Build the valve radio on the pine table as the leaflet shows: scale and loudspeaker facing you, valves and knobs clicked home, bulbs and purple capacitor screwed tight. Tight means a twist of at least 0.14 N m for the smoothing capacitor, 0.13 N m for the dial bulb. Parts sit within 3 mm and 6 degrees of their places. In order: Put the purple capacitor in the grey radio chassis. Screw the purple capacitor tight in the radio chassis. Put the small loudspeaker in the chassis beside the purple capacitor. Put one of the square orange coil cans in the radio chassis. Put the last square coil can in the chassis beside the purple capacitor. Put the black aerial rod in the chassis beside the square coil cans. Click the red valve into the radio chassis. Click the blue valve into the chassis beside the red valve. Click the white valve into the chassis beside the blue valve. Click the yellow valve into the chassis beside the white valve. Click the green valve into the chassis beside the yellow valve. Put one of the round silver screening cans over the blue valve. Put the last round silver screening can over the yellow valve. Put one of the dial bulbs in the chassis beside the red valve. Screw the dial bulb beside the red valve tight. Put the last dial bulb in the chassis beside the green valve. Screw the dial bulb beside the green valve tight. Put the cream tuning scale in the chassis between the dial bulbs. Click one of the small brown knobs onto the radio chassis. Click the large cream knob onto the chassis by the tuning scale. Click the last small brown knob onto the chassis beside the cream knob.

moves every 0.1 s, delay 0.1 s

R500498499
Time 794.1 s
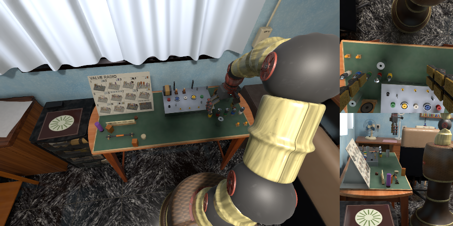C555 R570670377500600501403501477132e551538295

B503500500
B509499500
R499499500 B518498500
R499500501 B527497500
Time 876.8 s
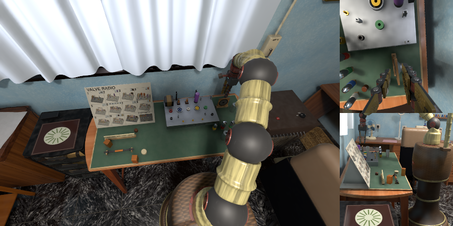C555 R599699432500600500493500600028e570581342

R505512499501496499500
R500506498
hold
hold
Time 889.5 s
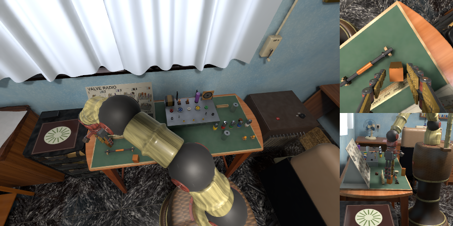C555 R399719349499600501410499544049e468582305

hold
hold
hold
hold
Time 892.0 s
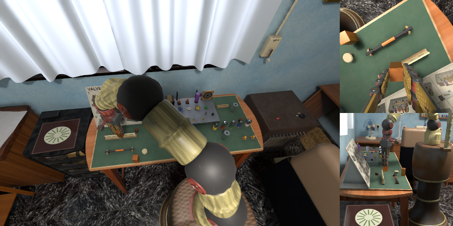C555 R422702360498600500406498534031e484567306

R552489527501493499500
R551490528500493499500
R551490529500494500500
R551490530500494500500
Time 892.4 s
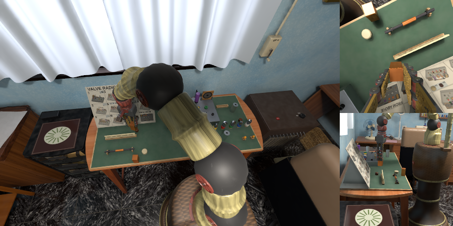C555 R443699372498600500403498525031e495561310

R550489531501493499500
R550490532500493499500
R549490532500493499500
R548490533501493500500
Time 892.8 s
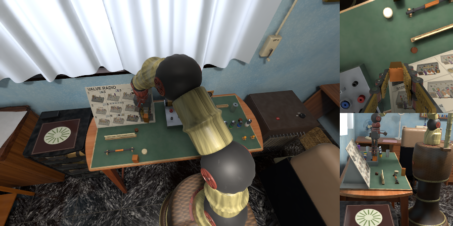C555 R463695385498600500401498516031e505559315

R547490534501494499500
R547490535501494499500
R547490536500493499500
R547491536500493500500
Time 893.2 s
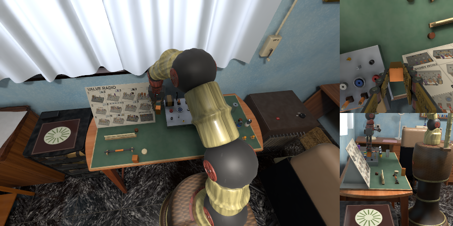C555 R482692399498600500400498506031e514559321

R546491537501493500500
R545491537501494500500
R544492537501494499500
R543496536500494499500
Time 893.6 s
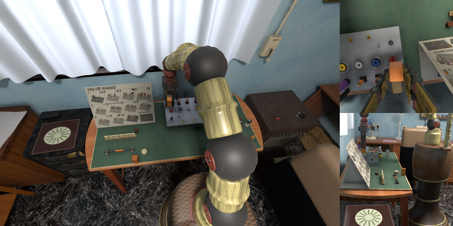C555 R500689415498600500400498497031e523562328

R538501532501494500500
R531506526501495500500
R521513518
R512518511501498499500
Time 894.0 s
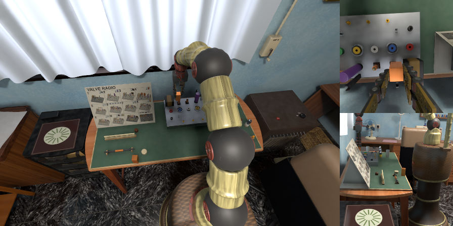C555 R514691427498600499401498489031e529568336

R506523504
R502524500
R500519498
R500513499
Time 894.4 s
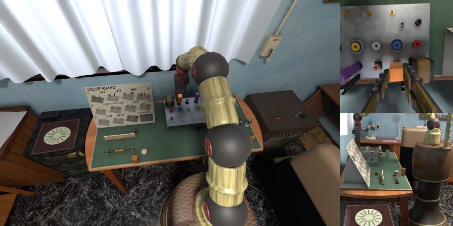C555 R517700429499600500401499488031e530574340

R500505499
hold
hold
hold
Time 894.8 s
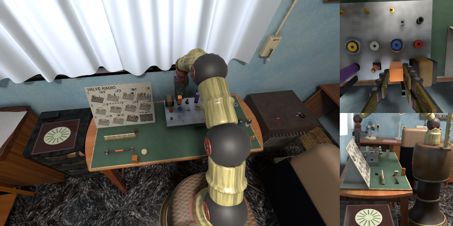C555 R516703429499600500401499488031e530576341

R500500499
R499502499
R499503498
R500503499
R501503499
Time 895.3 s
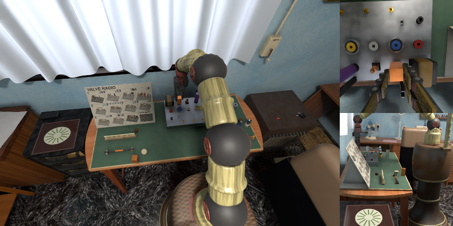C555 R516704429499600500401499488031e530577342

R501504499
R501505499
R501505499
hold
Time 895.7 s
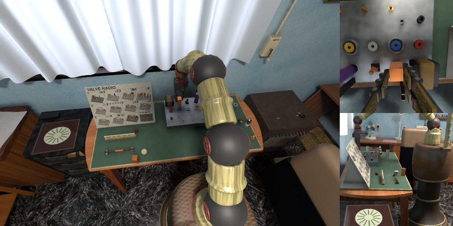C555 R516707429499600500401499488031e530578343

hold
R501501499500500500510
R501501499500500500509
hold
hold
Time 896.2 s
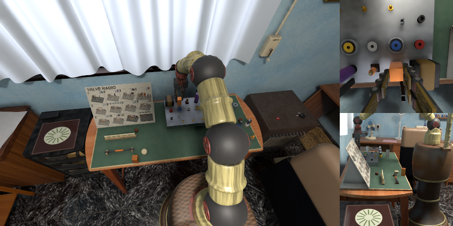C555 R516707430499600500401499488031e530579343

hold
hold
hold
hold
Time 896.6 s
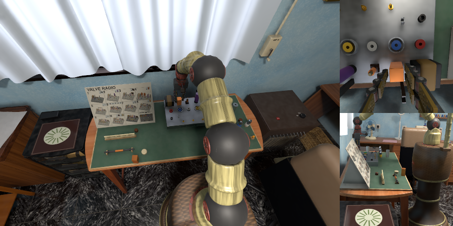C555 R516708429499600500401499488040e530579343

hold
hold
hold
R500490499
R500482498
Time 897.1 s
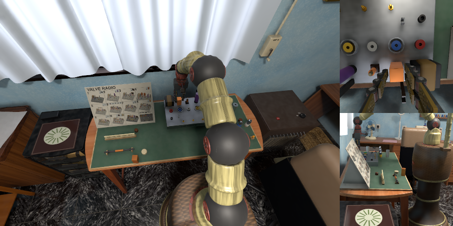C555 R516708429499600500401499488040e530579343

R498473495
R495473489
R488477481500501500500
R482487471500501500514
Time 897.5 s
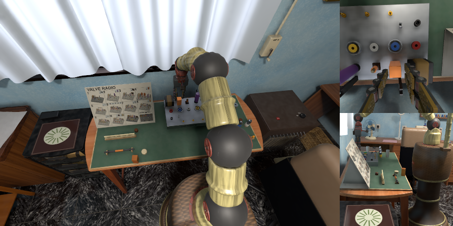C555 R515699427499600500401499488040e529573339

R475495461500501500500
R471499455
R470501453499502500500
R470502453
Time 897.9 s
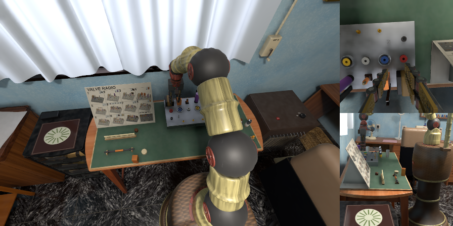C555 R505697413499600501401499489043e525565330

R471502453
R471502453500501501500
R471502453500502501500
R470502452499502500500
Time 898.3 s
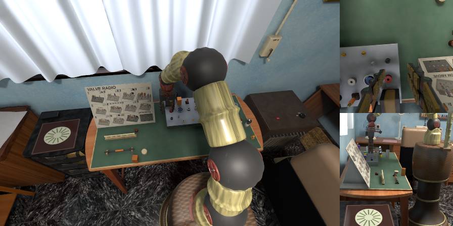C555 R493698394499600501400499491054e520558320

R470501453499502500500
R470501453
R471502453499501501500
R471502453499501501500
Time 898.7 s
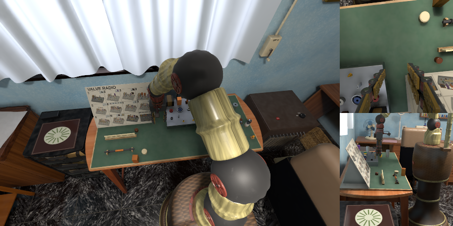C555 R480699375500600501400500494054e514554310

R471502453499502501500
R471502453
R470502453499501500500
R470502453499501500500
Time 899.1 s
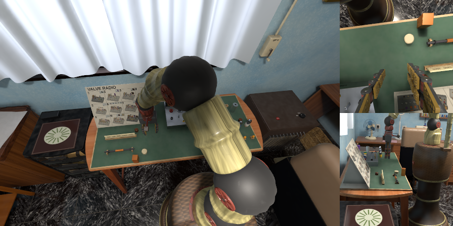C555 R468701356499600501400499496054e509551301

R470502453499502501500
R471502454
R473503457499501501500
R476505462500501500500
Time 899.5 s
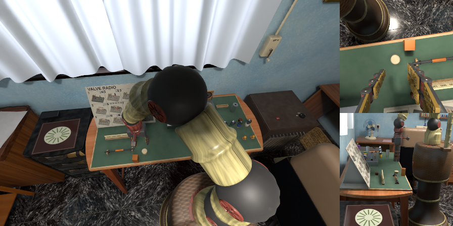C555 R456703338500600501400500498054e503550293

R481512471
R487518480499501501500
R494519489
R499514496
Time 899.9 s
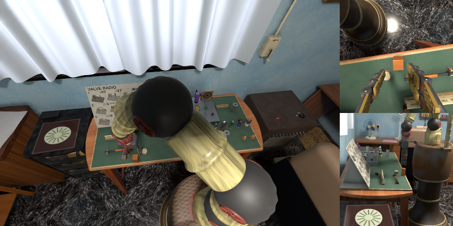C555 R447708325500600501400500499054e496553290

R501507499
hold
hold
hold
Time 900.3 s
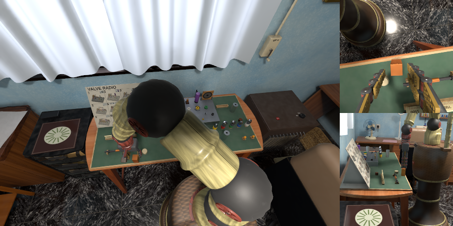C555 R447712324499600500400499499054e494555290

R501506499
R501514499
R501517499
R500513499
